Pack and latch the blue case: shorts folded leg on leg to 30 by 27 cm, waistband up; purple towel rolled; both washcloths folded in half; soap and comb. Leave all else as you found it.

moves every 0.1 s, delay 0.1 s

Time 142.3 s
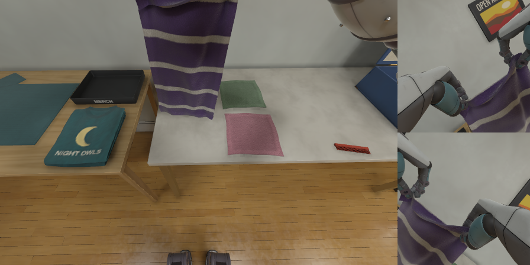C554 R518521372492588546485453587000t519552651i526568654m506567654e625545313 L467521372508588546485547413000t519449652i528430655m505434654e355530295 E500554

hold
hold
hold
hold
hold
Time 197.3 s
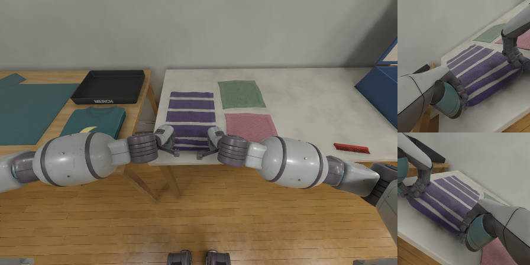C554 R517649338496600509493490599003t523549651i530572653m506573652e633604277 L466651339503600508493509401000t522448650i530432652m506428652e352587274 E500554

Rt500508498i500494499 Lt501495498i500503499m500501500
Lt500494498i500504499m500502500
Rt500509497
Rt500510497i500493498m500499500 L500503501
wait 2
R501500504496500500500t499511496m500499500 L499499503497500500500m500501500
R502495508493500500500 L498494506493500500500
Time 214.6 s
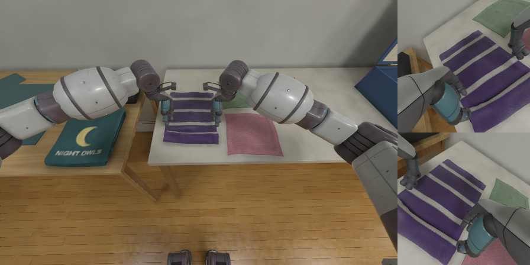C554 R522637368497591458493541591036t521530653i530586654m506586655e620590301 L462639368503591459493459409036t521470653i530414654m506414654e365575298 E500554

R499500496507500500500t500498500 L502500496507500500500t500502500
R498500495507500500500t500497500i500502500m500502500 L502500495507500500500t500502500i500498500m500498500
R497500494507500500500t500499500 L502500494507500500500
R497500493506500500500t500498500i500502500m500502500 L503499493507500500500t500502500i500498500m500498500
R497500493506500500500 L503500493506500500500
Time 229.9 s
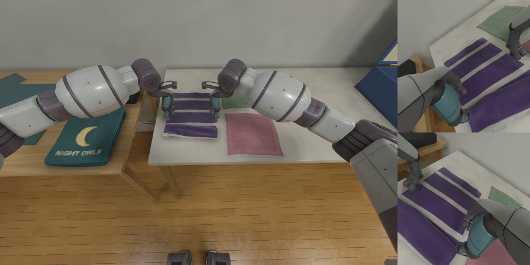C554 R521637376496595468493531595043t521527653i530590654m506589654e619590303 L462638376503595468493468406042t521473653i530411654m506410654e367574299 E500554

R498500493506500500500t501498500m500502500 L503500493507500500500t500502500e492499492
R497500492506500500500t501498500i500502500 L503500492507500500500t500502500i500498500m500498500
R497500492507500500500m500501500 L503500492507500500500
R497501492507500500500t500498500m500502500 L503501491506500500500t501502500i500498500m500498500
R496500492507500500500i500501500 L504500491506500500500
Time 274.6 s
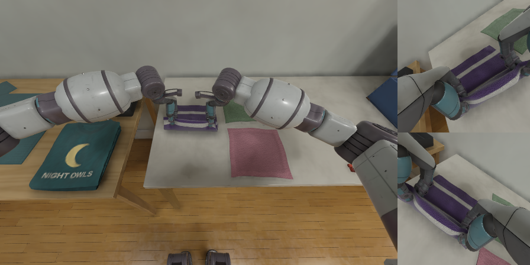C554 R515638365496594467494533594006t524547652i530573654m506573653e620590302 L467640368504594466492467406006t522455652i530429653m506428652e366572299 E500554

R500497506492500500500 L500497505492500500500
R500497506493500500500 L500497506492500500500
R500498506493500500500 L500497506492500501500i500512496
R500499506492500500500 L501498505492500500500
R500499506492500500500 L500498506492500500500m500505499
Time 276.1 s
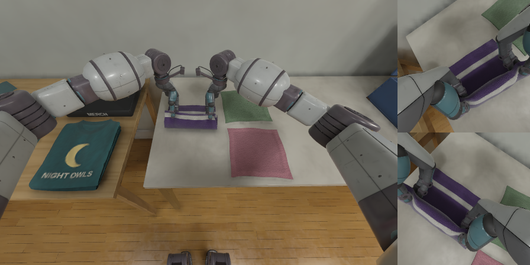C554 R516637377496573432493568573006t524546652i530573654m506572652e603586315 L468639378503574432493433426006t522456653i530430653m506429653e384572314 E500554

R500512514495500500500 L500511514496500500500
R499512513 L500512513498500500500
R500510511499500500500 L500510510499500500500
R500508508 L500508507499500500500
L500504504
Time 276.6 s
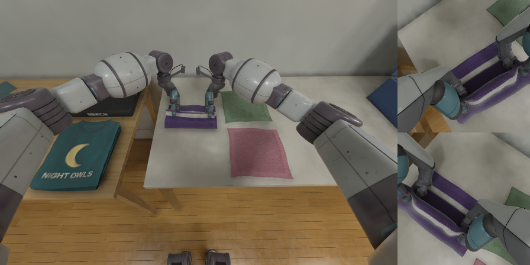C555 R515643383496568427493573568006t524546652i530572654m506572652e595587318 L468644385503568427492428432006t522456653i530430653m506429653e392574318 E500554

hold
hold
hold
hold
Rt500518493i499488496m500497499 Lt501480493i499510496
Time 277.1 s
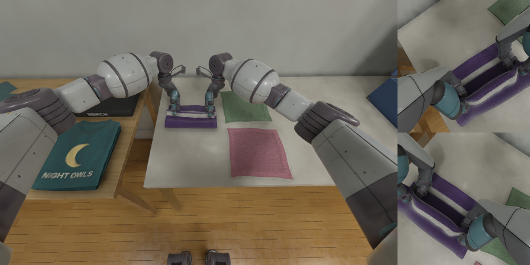C554 R516644385496568427493573568006t524546652i530572654m506572652e594587319 L468645386503568427493427432006t522456653i530430653m506429653e393574319 E500554

R500499501t499509497i499494498m500500501 L500499500t500489497i499504499m500501500
R500498500t498497500i499502500m500504502 L500498500t499501500i500496501m500496502
R500497500t498494501i500503501m500503502 L500497500t499503500i500495501
Rt498491501i500506501m500506501 Lt499506500i500492501m500493501
R500498500t499494501i500503501m500502501 L500498500t500502500i500497500m499497500
Rt499494500i500505500m500504500 L500498500t500505500i500496500m499496500
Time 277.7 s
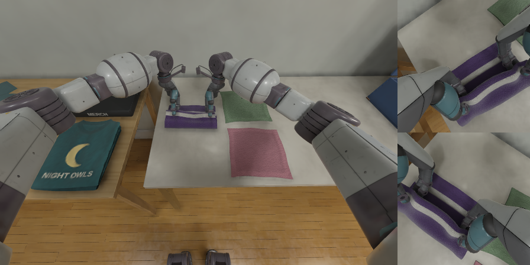C554 R516643385496568427493573568016t522540653i530576655m506576655e594587319 L468645386503568427493427432016t521460653i530424655m506424655e393574319 E500554

R500498500t500497500m500503500 Lm500497500
L500499500t500503500
hold
hold
hold
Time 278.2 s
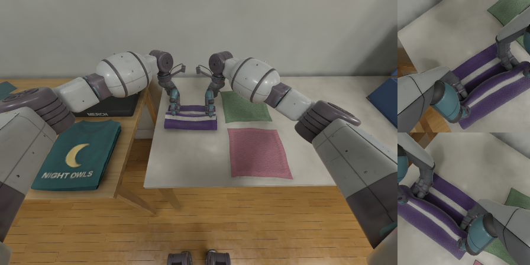C554 R516642385496568427493573568026t521535654i530581655m506581655e594587319 L468644386503568427493427432024t521464653i530420655m506419655e393574319 E500554

hold
R503500503 L497500503
R506500506501500500500t500499500m500501500 L494499506501500500500t500501500i500499500m500499500
R509499510503500500500i500501500 L490499510503500500500
R511499512504500500500 L489499512504500500500i500498500m500499500
R512498512505500500500t500498500i500502500m500502500 L488498511505500500500t500502500m500499500
R510498510505500500500t500499500i500501500m500501500 L490498510505500500500m500499500
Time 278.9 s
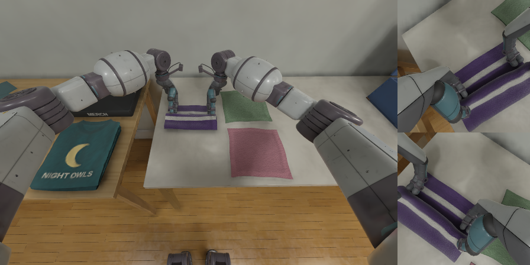C554 R519642388496571429493570571027t521534653i530582655m506582655e595586319 L464644389503570429493429430026t521465653i530419655m506419655e392573319 E500554

R506497506506500500500t500498500i500502500m500502500 L494497506506500500500t500502500i500498500m500498500
R502496502506500500500i500501500m500501500 L498496503506500500500
R500495500507500500500t500498500i500502500m500502500 L500495500507500500500t500502500i500498500m500498500
R500494500507500500500i500501500m500501500 L500494500507500500500
R500493501506500500500t501498500i500502500m500502500 L500493500507500500500t500502500i500498500m500498500e488494495
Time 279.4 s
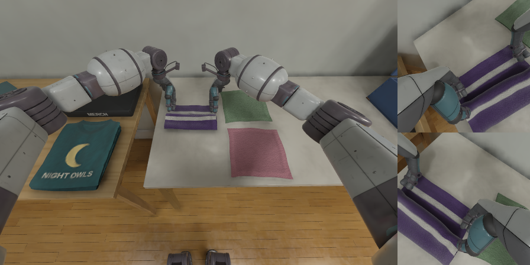C554 R522641391496577437493563577032t521532653i530584655m506584655e599585317 L462642393503577437492437423031t521467653i530416655m506416655e388572317 E500554

R500492501506500500500t501499500i500501500m500501500e510495498 L500492500506500500500i500499500
R500492500506500500500t500497500i500502500m500502500 L500492500506500500500t501502500i500498500m500498500
R500492499507500500500t500499500i500501500m500501500 L500493500506500500500
R499494499506500500500t500497500i500502500m500502500 L501494499506500500500t500502500i500498500m500498500
R501495499506500500500t500499500i500501500m500501500 L499495499506500500500
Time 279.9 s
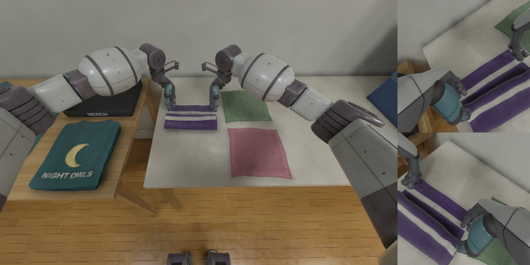C554 R521637392496584446493554584037t521529653i530587655m506587655e605583315 L462639393503584446493446416036t521470653i530414655m506414655e383569314 E500554

R500497499506500500500t500498500i500502500m500502500 L499497499507500500500t500502500i500498500m500498500
R500498499507500500500t500499500i500501500m500501500 L500498499507500500500
R499498498506500500500t500498500i500502500m500502500 L501499497506500500500t500502500
R500499497506500500500t500499500i500501500m500501500 L500499497506500500500i500499500m500499500
R499499496506500500500t500498500i500502500m500502500 L501499496506500500500t500502500i500499500m500499500
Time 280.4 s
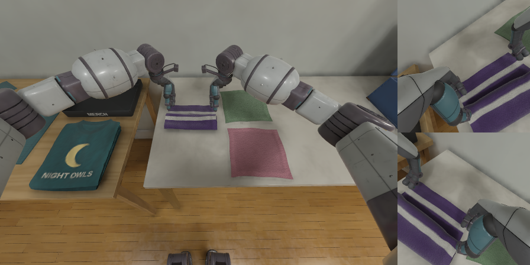C554 R522635392496590456494544590041t521528653i530589655m506589655e609584313 L462637393503590456493456410040t521472653i530412655m506412655e378569311 E500554

R499499496507500500500t500499500i500501500m500500499 L502498496507500499500i500499500
R498499495507500500500t500498500i500501500m500502500 L501498495507500500500t500502500i500498500m500498500
R498499494506500500500m500501500 L501499494506500500500
R498499493506500500500t500498500i500501500m500502500 L503499493506500500500t500502500
R498499494506500500500 L502499493506500500500i500499500m500499500
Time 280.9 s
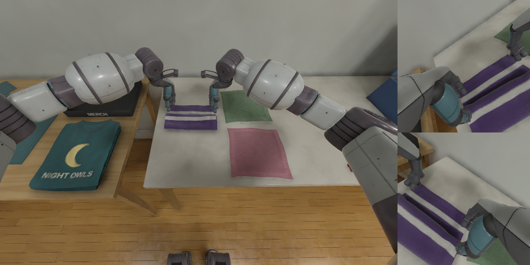C554 R521635390497594467494533594044t521526653i530590655m506591655e613585310 L462637391503594467492467406044t521474653i530410655m506409655e373570307 E500554

R498500493506500500500t500498500i500502500m500502500 L502500492506500500500i500499500m500499500
R497499492506500500500t501499500i500501500m500501500 L503500492506500500500t500501500i500499500e491499492
R497499491507500500500t501498500i500502500m500501500 L503500491507500500500t500502501i500498500m500498500e491499492
R497499491507500500500i500501500 L503498491507500500500i500499500
R497500490506500500500t500498500i500502500m500501500 L503500489506500500500t501502500i500498500
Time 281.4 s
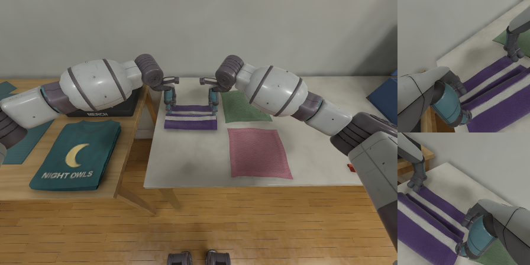C554 R519635386497597477494522597048t521524653i530592655m506592654e617586306 L464636388503597478492478403048t521476653i530408655m506408655e369570303 E500554

R496499490506500500500t500499500i500501500 L504500489506500500500t501500500i500499500
R496499490506500500500t500499500i500501500m500502500 L503500489506500500500t500501500i500498500m500499500
R496500489506500500500t500499500e507501494 L504500488506500499500t500501500i500499500
R496500488506500500500t500498500i500501500 L504500487506500499500t500502500i500499500m500498500
R496500488506500500500t500499500 L504500487506500500500t500501500m500499500
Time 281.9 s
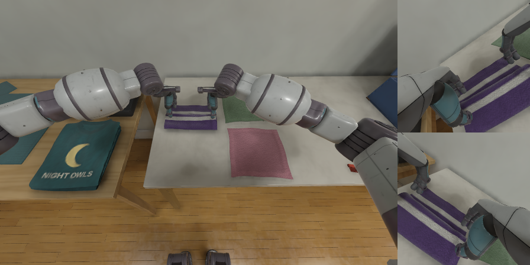C554 R518635382497599488494511599052t521522653i530594655m506594655e620588302 L465636382503599488493489401052t521478654i530406655m506406655e365572299 E500554

R496500488506500500500t500498500i500502500m500501500 L503500488506500500500t500501500i500499500m500498500
R497500490505500500500t500499500 L504500489505500500500m500499500
R497500492504500500500m500501500 L503500491504500500500t500501500i500499500
R498500494503499500500 L503500494503500500500
L501501497
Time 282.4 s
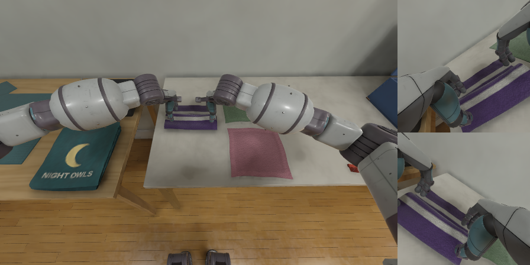C554 R516635377497600498494502600055t521520653i530596655m506596655e623590299 L467636377504600498492498400054t521479654i530405655m506404655e362574295 E500554

R499500499
hold
hold
hold
R500501497501500500500 L500501498501500500500
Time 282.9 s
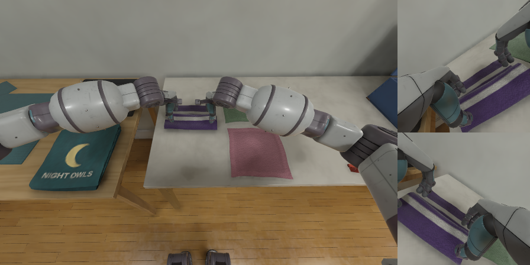C554 R515635376497600500493500600055t521520653i530596655m506596655e623590299 L467636376504600500493500400055t521480654i530404655m506404655e362574294 E500554

R500503494502500500500i500499500 L500502496502500500500
R500505491504500500500 L500505492504500500500e496501495
R500506489505500500500t500501500 L500506491505500500500t500499500i500501500m500501500
R499509487505500500500m500499500 L499509491505500500500
R499511488506501500500i500499500m500498500 L500511491506500500500
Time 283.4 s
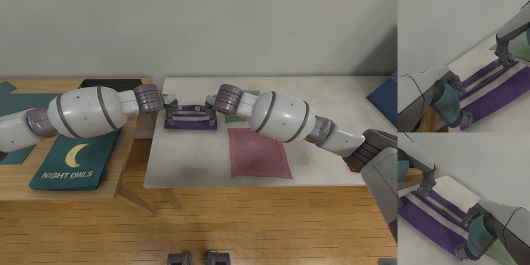C554 R515637372497600505493495600054t521521653i530595655m506596655e624592296 L467638374504600505493505400054t521479654i530405655m506404655e360575293 E500554

R499512490506500500500t500501500e505507490 L500513492506500500500t500499500i500501500m500501500
R500514491506500500500t500501500i500499500e505507491 L501513493506500500500
R500514494506500500500e503507491 L500513495506500500500i500501500
R500515496505500500500t500501500 L500515497505500500500
R500514499 L499514499
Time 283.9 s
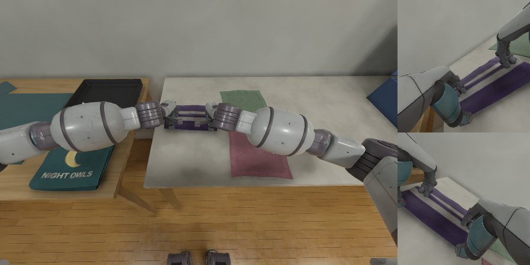C554 R515643369497599516494484599052t521522653i530594655m506594655e626596291 L467645370504599515492516402052t521478654i530406655m506406655e359580288 E500554

R500515499 L500516499
R500513500 L500513500
R500510500 L500510500m500501500
Ri499500500 L500506500
R500506500m500499500 Lm500501500
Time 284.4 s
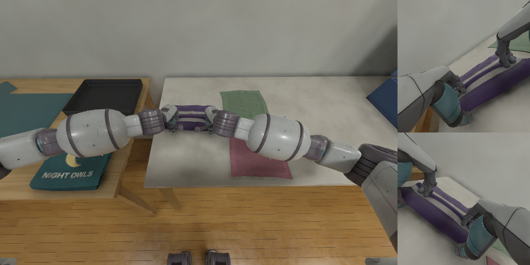C554 R515648369497598518493482598052t521522653i530594655m506594654e626599290 L467650371504598517492518402052t521478654i530406655m506406655e360583287 E500554

Ri499499499
hold
Lm500501500
Rt500502500i500498501m500497501 Lt500497500i500502500
R501504501t500508499i500496500m500498500 L500503502t501491498i500506499m500503499
Rt501517497i500490499m500495499 Lt501485497i500509498m500505499
Rt501521495i500486497m501492498 Lt501486497i500509498m500505499
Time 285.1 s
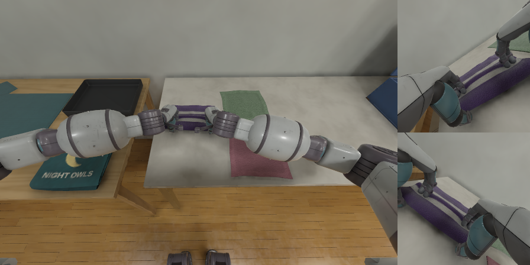C554 R515648369497598518493481598049t522524653i530593655m505594654e626600289 L467650371504598518492518402048t522475653i530408655m506407654e360584287 E500554

Rt501518496i500487498m500492499 Lt501485497i500511498m500506499
R500504501t501509499m500493500 L500503501t500491499m500506500
R500504501t500503500m500495500 Lt500492499i500509499m500506500
R500505502t500499501 L500503502t500496500m500505500
Rt499498501i500497500m500497501 L500503502m500505499
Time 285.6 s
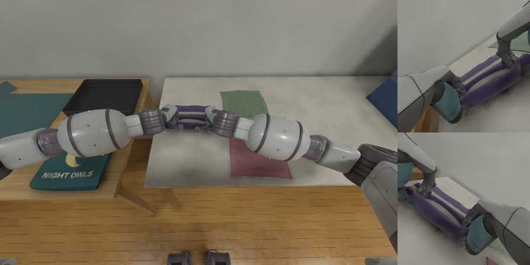C554 R515648370497598518493482598019t523544650i530582653m506586653e626600289 L467650371504598518492518402023t523459651i530418653m506413653e360584287 E500554

R500505502t499496501i500499500 L500503503t500499500i500503500m500504500
Rt500499501i500498500m500497501 L500503503i500503500m500504500
R501505502 L500503503t500499500i500502500
R501505502t500506499i500495499m500496500 L500503503t500493499i500505500m500504500
R500505503t500510498i500493499m500495500 L500503503t500492498i499505499m500504500
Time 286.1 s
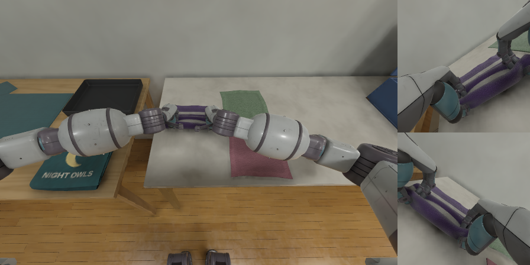C554 R515648371497598518493482598020t522541651i530580653m506584653e626600290 L467650372504598518492518402021t522461652i530421653m506417653e360584287 E500554

R500505503t501514496i500490498m500493499 L500503503t501485496i499509498m500506499
R501505503t501514496i500490498 L500503503t501485496i499510498m500506499
R501506503t501515495i500490497m500494499 L499504504t501483495i500511497m500507498
Ri499490497m500494499 L499504504t501483495i500511497
R501506503t500515495i499490497 Lt501482494i500511496m500506499
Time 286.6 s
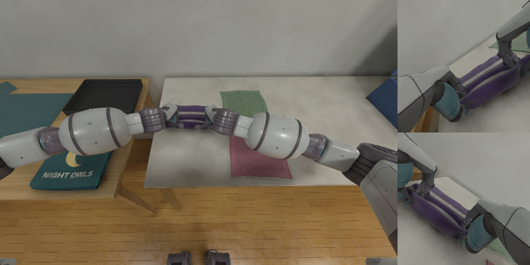C554 R515648372497598518493482598011t524545651i530575653m506578652e625599290 L468650373504598517492518402015t522459652i529424653m506422653e360584288 E500554

L500503504t501481494e501497503
R501505504m500496500 Li500511497
R501505504t500516494i500490497 L499504504m501504499
R501506504m500496499 L499505503t501483494
R501506504i500490497 L499504504i500510497m500503499
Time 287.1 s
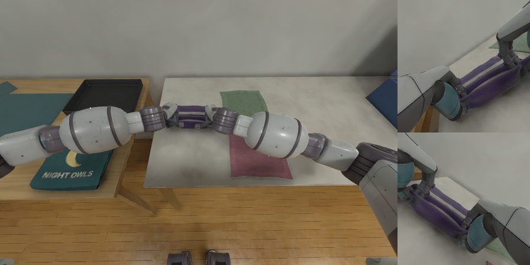C554 R515648372497598518493482598009t524545651i529574653m506575652e625599291 L468650375504598517492518402008t523456651i530428652m506426652e361583289 E500554

R501506504 Lt500482494m500503499
R501506504 L499504504i499510497
R501506504t500517494i500490497m500496500 L499504504m500503500
R502506505 L499504504t500482494
L499505504i500511497m500503500
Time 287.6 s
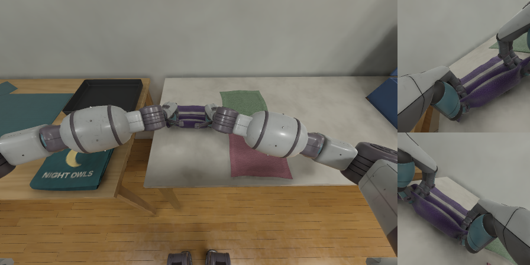C554 R515648373496598518493482598008t524545651i530573653m506574652e625599291 L468650376504598517492517402007t524455652i530428653m506428652e361583289 E500554

Ri500489497 Lt500481494
Li500512496m500503499
Rt499518494 Lt500480493m500503499
R501506502m501496499 Lm500504499
hold
Rt499519493i499489496
Li500512496
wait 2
R502505503498500500500 L499503502498500500500
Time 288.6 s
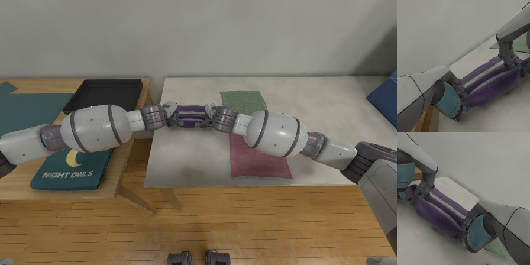C554 R515648374496598518493482598007t525545652i529572653m506573652e624599291 L468650376504598517492517402006t524455652i530429653m506430652e361583290 E500554

R502503504496500500500e500495505 L499502503497500500500
R502501505495500500500e499493508 L498500505495500501500i499513496
R501500506494500500500 L499499506494500501500
R501498507493500500500 L499496507493500500500
R501496507492500500500m500496499 L499495506492500500500t500479492m500504499
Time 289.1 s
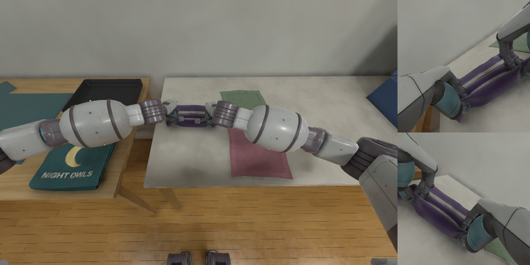C554 R515646374496599511493488599007t524545652i529572653m506573652e624597293 L468648376504599511492511401005t524455652i530429654m506430652e362581291 E500554

R501494507492500499500 L499493506492499500500
R501494506491501500500 L500494506492500500500
R501494506491500500500t500519493 L500494506492500500500i499513495e505489511
R501494506492500500500i500489496 L500494506492500500500e505488511
R500494506492500500500 L500494505492500500500
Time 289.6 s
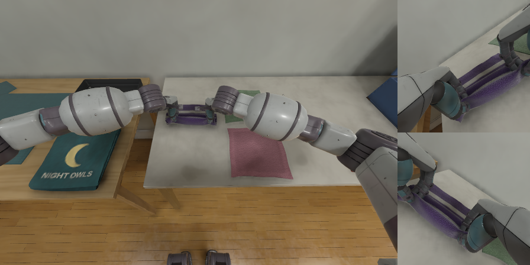C554 R515643377497600497493503600006t524546652i529572653m506572652e622593298 L468645379504600497492498400004t524455652i529429654m506431652e364577295 E500554

R500495505492500500500 L499494505492500500500
R500494506492500500500 L499495505492500500500
R500495506493500500500 L500495505492500500500
R500496505492500500500 L500496505492500500500
R500496505492500500500t500519493 L500495506492500501500
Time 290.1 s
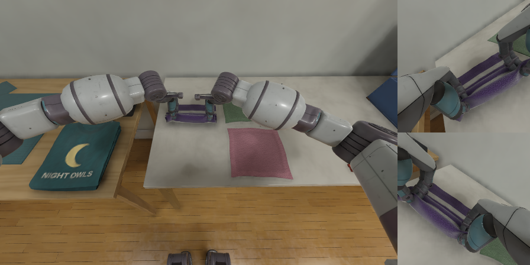C554 R515641379496599484494516599006t524546652i529572653m506572652e619590302 L468643380504599484492484402004t524455652i529429654m506431652e367573300 E500554

R500495506492500500500 L500495506492500501500
R501496506493500500500e493492509 L500496505493500500500
R500497505493500500500i500489496 L500497504493500500500
R500496505492500500500 L500496505492500500500
R500497505492500500500 L500496505492500500500
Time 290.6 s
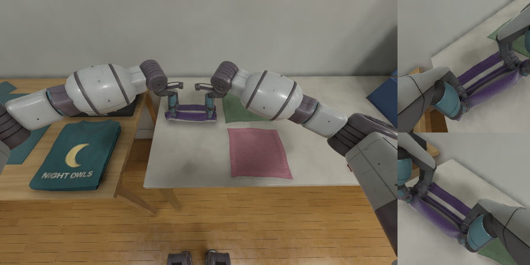C554 R515639381496596471494529596006t524546652i530572653m506572652e615587307 L468640383503596471492471404004t524455652i529429654m506431652e370571304 E500554

R501496506492500500500 L500496505492500500500
R500497505492500500500 L500497505492500500500
R500497505492500500500 L499497505492500500500
R500498505493500500500 L500497505493500500500
R500497505493500500500 L500497505493500500500
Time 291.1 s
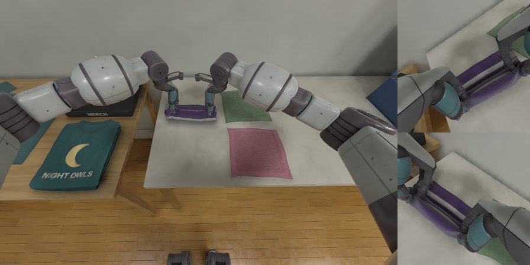C554 R515637383496591458493542591006t524545652i530571653m506572652e610586311 L467638385503591458492458409004t524455652i529429654m506431652e375570309 E500554

R500498505492500500500 L500498506492500500500e511495510
R500498506492500500500m500497499 L500499506492500500500t500478492
R500499507492500500500 L500499507492500500500
R500499508493500500500 L500500506492500500500
R500500508493500500500t500520493 L500499507492500500500i500513495m500503499
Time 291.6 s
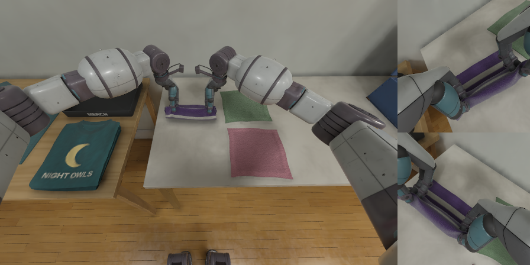C554 R515636385496584446493554584006t524545652i530571653m506571652e605584315 L467637387504584446492446416004t524455653i529429654m506431652e381568313 E500554

R500501508492500500500 L500500508493500501500
R500503509492500500500m500497499 L500502510493500501500
R501504512493500499500i499489496 L500504512492500500500
R500506514493500499500m500496499 L500506513492500500500
R500507515493500500500 L500507514493500500500
